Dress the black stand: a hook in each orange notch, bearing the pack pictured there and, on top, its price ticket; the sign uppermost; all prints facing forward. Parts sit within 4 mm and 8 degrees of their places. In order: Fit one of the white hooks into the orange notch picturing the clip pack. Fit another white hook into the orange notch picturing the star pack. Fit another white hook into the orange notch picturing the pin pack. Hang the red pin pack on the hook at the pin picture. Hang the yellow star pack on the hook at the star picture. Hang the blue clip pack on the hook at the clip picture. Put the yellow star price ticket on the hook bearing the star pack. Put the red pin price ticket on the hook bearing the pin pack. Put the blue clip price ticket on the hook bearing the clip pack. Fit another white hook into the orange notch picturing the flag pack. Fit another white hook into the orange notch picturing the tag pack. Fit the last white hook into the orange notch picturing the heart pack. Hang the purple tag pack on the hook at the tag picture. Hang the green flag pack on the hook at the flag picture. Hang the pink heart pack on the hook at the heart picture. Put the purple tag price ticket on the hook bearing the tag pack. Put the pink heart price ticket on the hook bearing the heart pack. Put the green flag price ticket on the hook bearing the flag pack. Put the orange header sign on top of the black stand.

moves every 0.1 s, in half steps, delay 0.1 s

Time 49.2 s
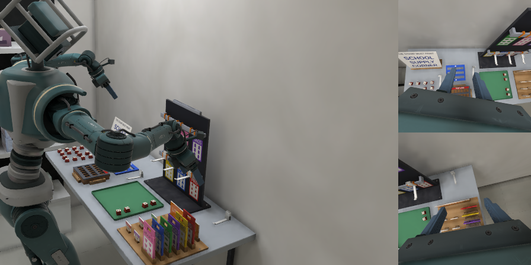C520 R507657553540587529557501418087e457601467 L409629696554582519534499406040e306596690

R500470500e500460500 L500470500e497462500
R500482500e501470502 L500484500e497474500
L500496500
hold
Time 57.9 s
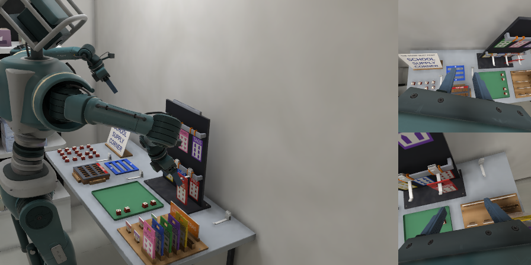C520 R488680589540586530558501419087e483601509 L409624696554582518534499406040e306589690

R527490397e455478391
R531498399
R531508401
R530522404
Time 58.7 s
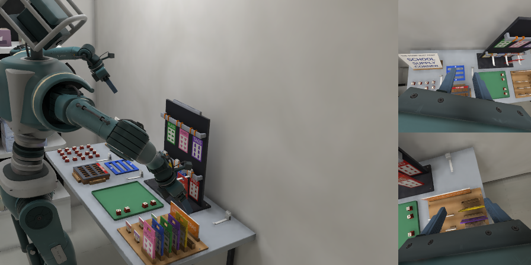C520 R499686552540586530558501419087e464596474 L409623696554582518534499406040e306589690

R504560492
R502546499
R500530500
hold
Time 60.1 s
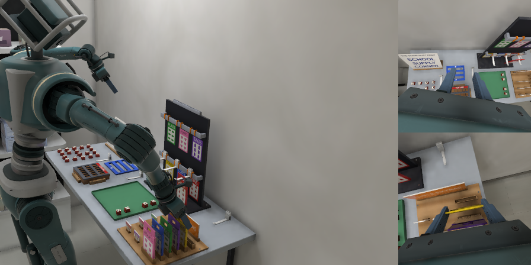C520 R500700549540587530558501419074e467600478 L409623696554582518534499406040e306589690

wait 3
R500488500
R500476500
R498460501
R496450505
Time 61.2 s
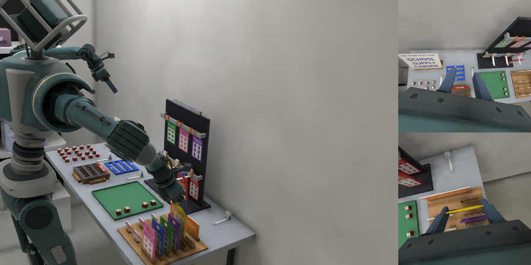C520 R497685553540586530558501419073e464597474 L409623696554582519534499406040e306589690

R450464596
R448472597e559508591
R446480598
R445484599
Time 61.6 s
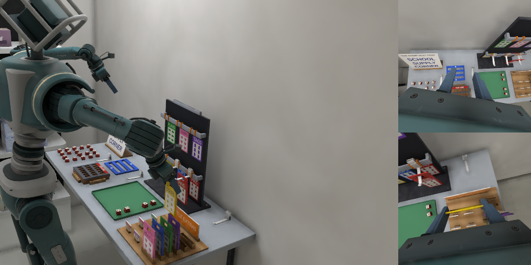C520 R487677572541587530558501418073e474598487 L409623696554582519534499406040e306589690

R445490599
R446494601e532518626
R449498601e520518630
R450502603e509518628
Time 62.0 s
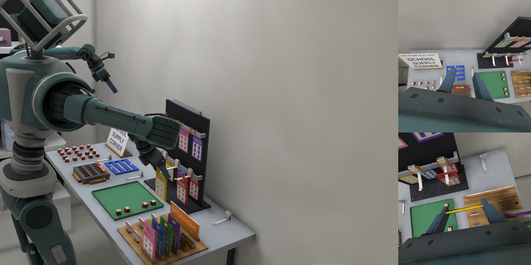C520 R475674593540587530558501418073e484602512 L409623696554582519534499406040e306589690

R449508601e497522622
R452510602e486524618
R453514603e477524612
R456516604e466524611
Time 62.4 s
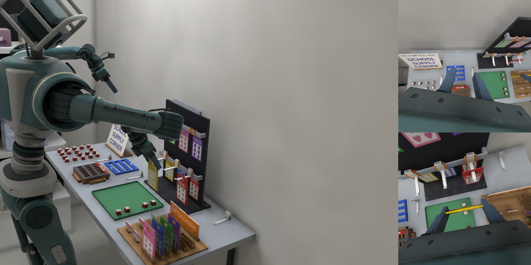C520 R465676615540587530558501418073e484607539 L409623696554582519534499406040e306589690

R458520604e458524604
R460526603e453528593
R467532603501498502500e448528584
R478540597e443528578
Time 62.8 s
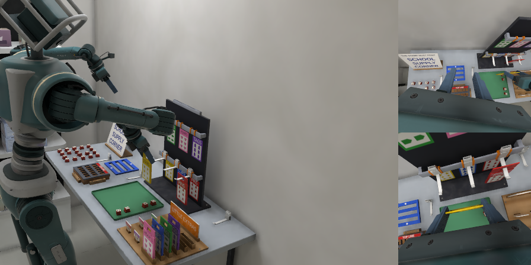C520 R455680637540587529557501418073e476612561 L409623696554582519534499406040e306589690

R495546576e452526556
R507548552
R516540528
R515528514
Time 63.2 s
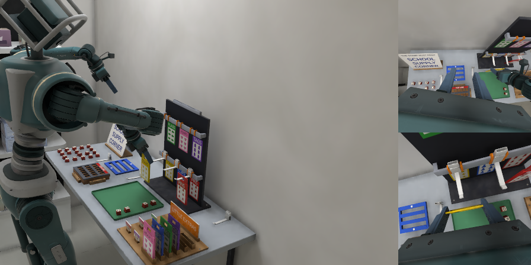C520 R453689654539587529558502418073e465618574 L409624696554582518534499406040e306589690

R511514504
hold
R502500499
hold
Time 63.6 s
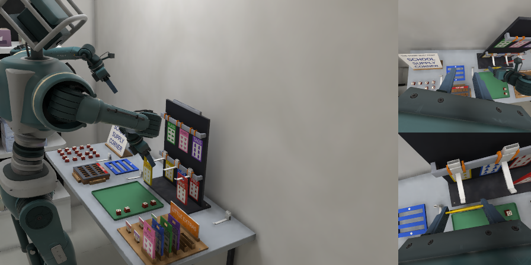C520 R455693656539587530558502419073e464620574 L409623696554582518534499406040e306589690

R501500502
R510500507500502500500
R518500514
R522504516
R523510518
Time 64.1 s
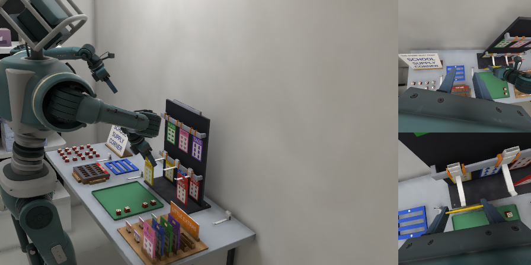C520 R457693657539587530557502418073e463620575 L409623696554582518534499406040e306589690

R527508520502500499500
R527502520
R523500518
R521502514
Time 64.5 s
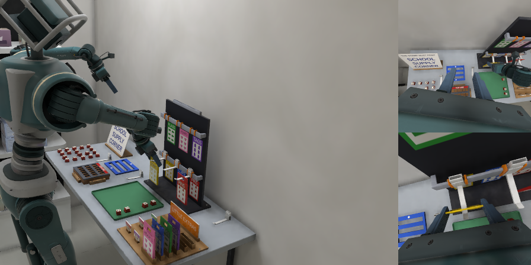C520 R462695660540587530557502418073e462620577 L409623696554582518534499406040e306589690

R513502510
R506502505e496494508
R502502503
hold
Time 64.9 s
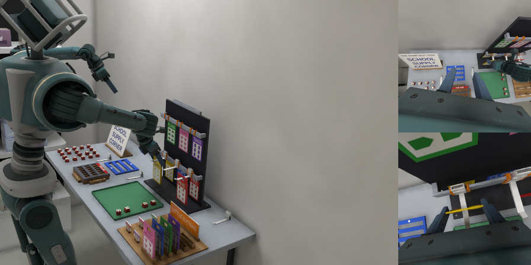C520 R465695663540587530557502418073e461620578 L409623696554582518534499406040e306589690

hold
hold
R502500499500500500514
hold
R500500500
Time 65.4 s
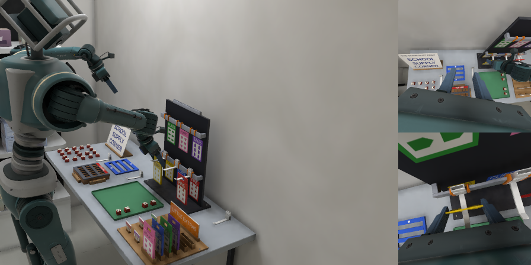C520 R465695663540587530557502418073e460620578 L409623696554582518534499406040e306589690

hold
hold
hold
R492494493
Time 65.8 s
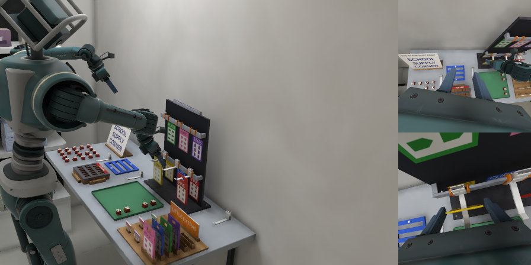C520 R465695663540587530557502418087e460620578 L409623696554582518534499406040e306589690

R482484486
R470470473
R459462456
R460464427
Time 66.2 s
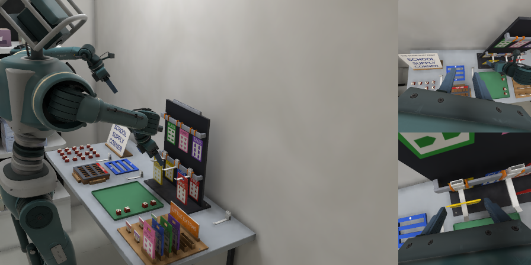C520 R462692660540587530557502418087e463618576 L409623696554582518534499406040e306589690

R469470406e549480445
R488480391e552480433
R504488386497500500500
R519492386
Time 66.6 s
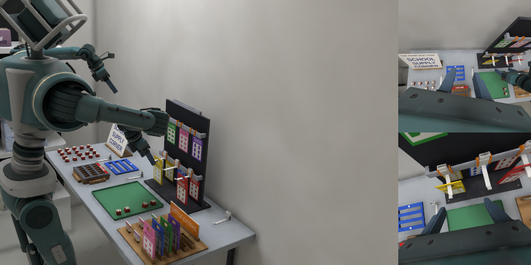C520 R456685642540586531558502418087e473615564 L409623696554582518534499406040e306589690

R527494387e542484403
R537494389e537478397
R542494393e531476389
R545494393e522474386
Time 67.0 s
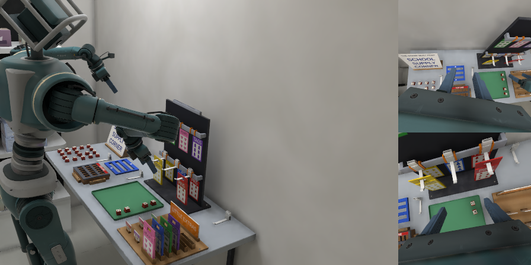C520 R461683619540586530558502418087e482611544 L409623696554582518534499406040e306589690

R545494393e511476382
R545492393e502472376
R545492393e491468372
R542494393e478468371
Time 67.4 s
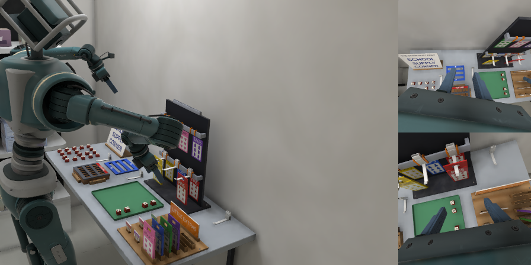C520 R470682596540586530558501418087e484606519 L409624696554582518534499406040e306589690

R539494393e464470372
R535494391
R530496390
R523500388
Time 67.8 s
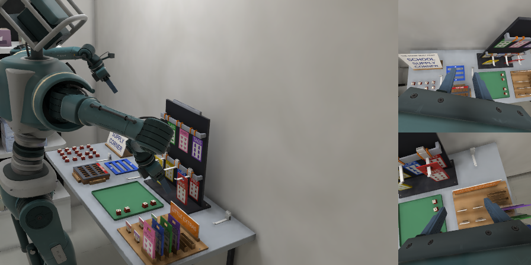C520 R478680576540586530558501418087e476600491 L409623696554582518534499406040e306589690

R516506388
R504514389
R496524392
R491540409
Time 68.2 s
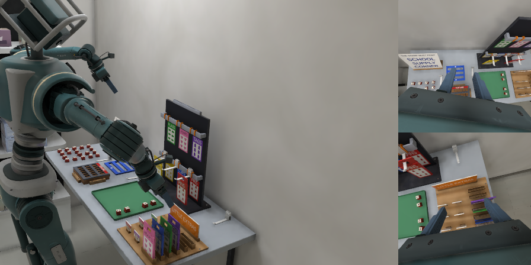C520 R482681550541586530558501418087e458595468 L409623696554582518534499406040e306589690

R489552433500500500500
R495560464
R499562486
R502552499
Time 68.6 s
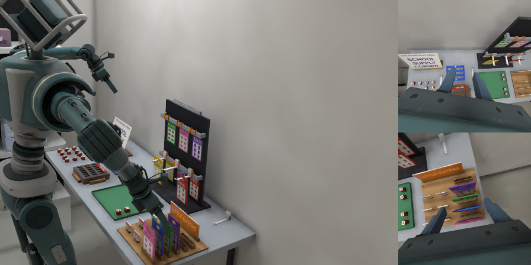C520 R480691535541586530558501419087e450594463 L409623696554582518534499406040e306589690

R501534502
R500516500
hold
hold
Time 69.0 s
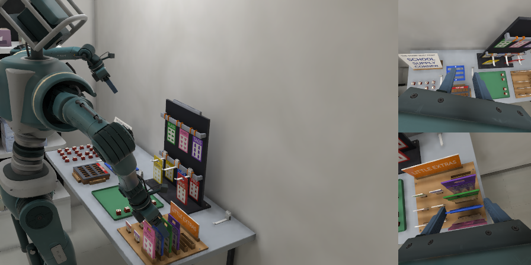C520 R480699535540586530558501419087e456596467 L409623696554582518534499406040e306589690

R500500500
R500500500500500500483
hold
hold
hold
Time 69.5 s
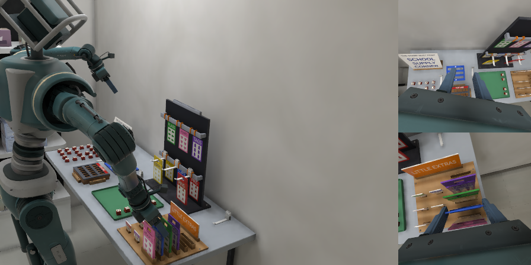C520 R480699535540586530558501419074e456596467 L409623696554582518534499406040e306589690

hold
R500500500500500500496
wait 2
R500490500
R500478500
R500462500
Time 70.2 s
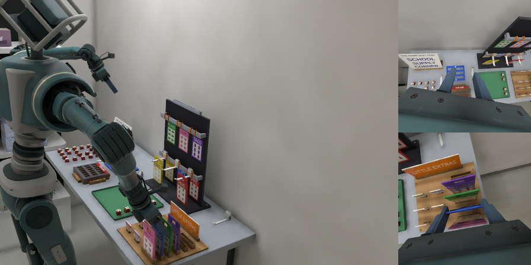C520 R480698535540587530558501419073e456596467 L409623696554582518534499406040e306589690

R498454504
R488452517
R477456535
R465470564
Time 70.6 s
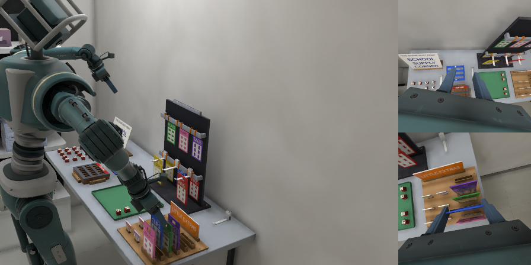C520 R479689537541586530558501419073e450593462 L409623696554582518534499406040e306589690

R459486586
R468496600
R481500604
R492498609
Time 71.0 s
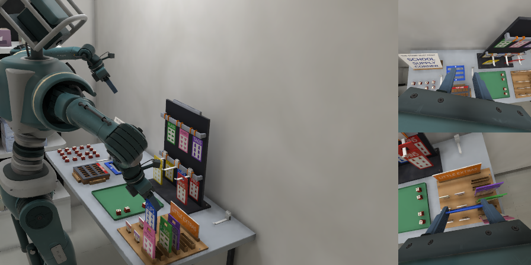C520 R472686555541586530558501418073e463598473 L409623696554582519534499406040e306589690

R499492608
R500486610
R498486610
R493486610
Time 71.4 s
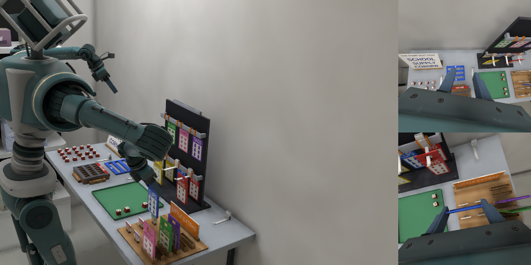C520 R471684578540586530558501418073e478606496 L409623696554582519534499406040e306589690

R490488610e526510618
R489492608
R486496608500498500500
R486502608
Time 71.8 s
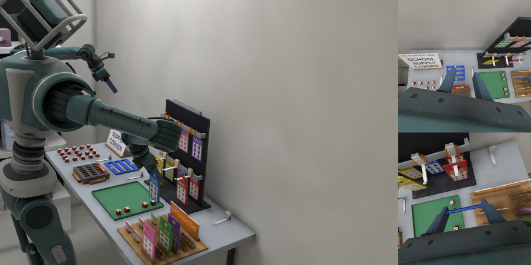C520 R469682601540587530558501418073e484609521 L409623696554582519534499406040e306589690

R489506608e488514607
R492516606
R499526598
R508538574
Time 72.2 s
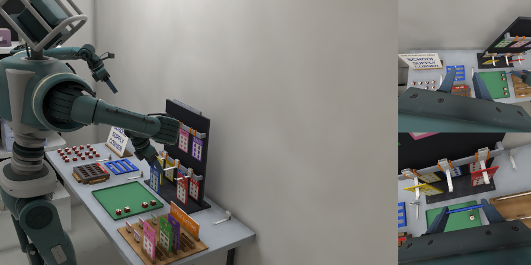C520 R467684624540587530558501419073e482612543 L409624696554582519534499406040e306589690

R516542551
R518534527
R514524512
R508512504
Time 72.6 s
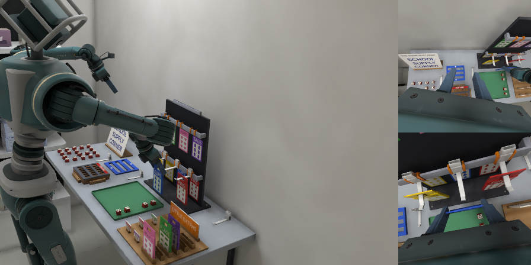C520 R470692634540587530558501419073e477618552 L409623696554582518534499406040e306589690

hold
hold
R509500506e499494506
R520502513500502500500e499492508
R523506518
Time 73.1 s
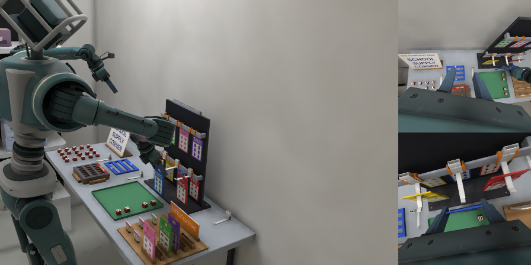C520 R471693635540587530558501419073e477618553 L409623696554582518534499406040e306589690

R523510518
R527506520
R528502521
R524500519
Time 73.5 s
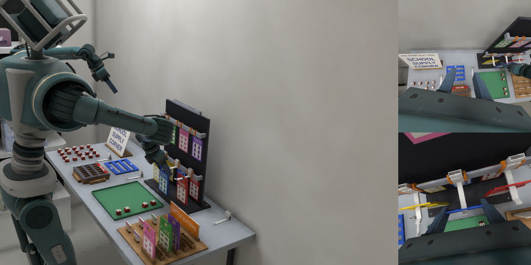C520 R475694638540587529558501418073e476618555 L409623696554582518534499406040e306589690

R520500513
R513502508
R508504504
hold
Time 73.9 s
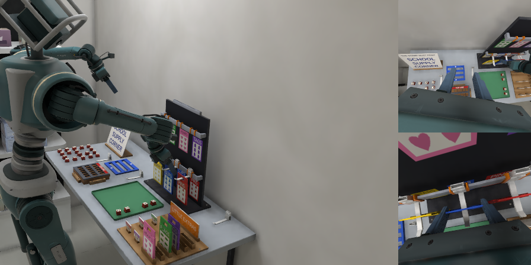C520 R480695642540587530558501418073e475618557 L409623696554582518534499406040e306589690

R501500502
hold
hold
R500500500500500500514
hold
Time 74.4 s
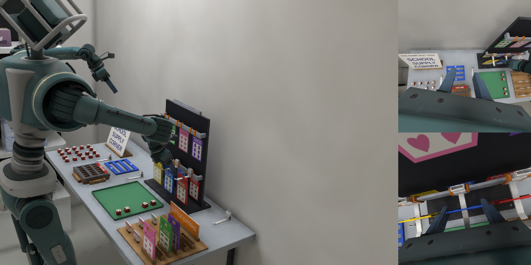C520 R481695642540587530558501418073e475618557 L409623696554582518534499406040e306589690

hold
hold
hold
hold
R492494496 L498508504
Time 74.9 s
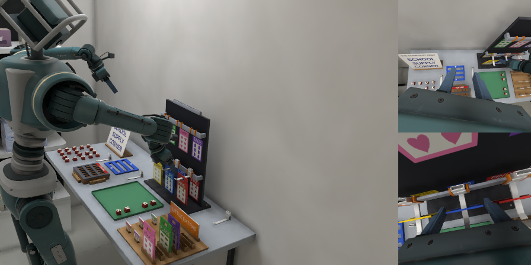C520 R481695642540587530558501418087e475618557 L409623696554582518534499406040e306589690

R484488489 L494520509
R473476478e512486483 L492540519
R464468462500500500469e518480474 L489558526500498500500
R459468439e523480458 L485578534500496500500
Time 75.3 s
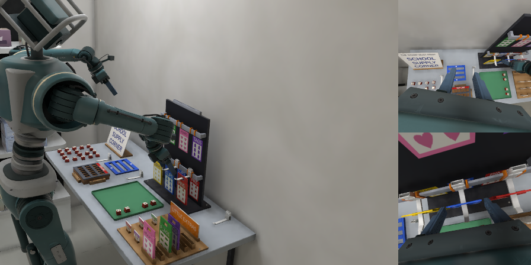C520 R478692640540587530558502418087e476617555 L408628698554582518534499406040e304590689

R460474417e524486442 L482590539500494503500
R468486404e521492429 L480596540500494503500
R478498398e518496421 L481596542500492503500
R489508396e513498415 L480596540498492504500
